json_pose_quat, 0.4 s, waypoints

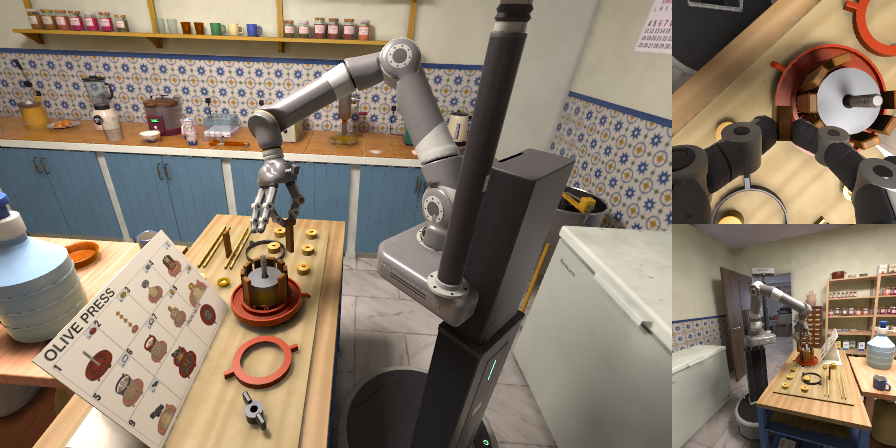R 416 277 267, -40 5 -92, -3 100 7, 6, tips 0 -16 175, 30 105 172, 0 13 178, -30 94 177. Base. Camera -356 738 758, 66 -56 -49, -63 -77 3
{"arm": {"position": [0.416, 0.277, 0.267], "rotation": [0.203, 0.022, -0.978, -0.031], "gripper": 0.006, "thumb": [0.000, -0.016, 0.175], "index": [0.030, 0.105, 0.172], "middle": [0.000, 0.013, 0.178], "ring": [-0.030, 0.094, 0.177]}, "base": [0.000, 0.000, 0.000]}

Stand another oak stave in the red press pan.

{"arm": {"position": [0.376, 0.335, 0.284], "rotation": [0.208, 0.298, -0.931, 0.027], "gripper": 0.000, "thumb": [0.000, -0.001, 0.169], "index": [0.030, 0.108, 0.170], "middle": [0.000, -0.008, 0.167]}}
